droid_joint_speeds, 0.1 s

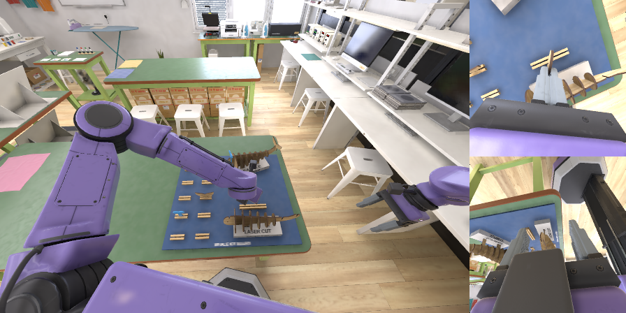R joints 160 43 -16 107 1 -66 77, 404 -381 243, -10 41 -91, -97 -24 0, 70. L joints 111 22 58 121 52 66 68, 431 15 193, 37 -12 -92, -33 -94 -1, 3. Torso joints 788. Base. Camera 127 16 761, 65 13 -75, 20 -98 0

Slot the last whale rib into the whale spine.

[-0.02, 0.00, 0.01, 0.00, -0.01, 0.02, -0.01, 0.26, -0.17, -0.88, 0.23, -0.57, 0.08, 0.55, 0.71, 1.00, 0.007, 0.000, 0.000, 0.00]
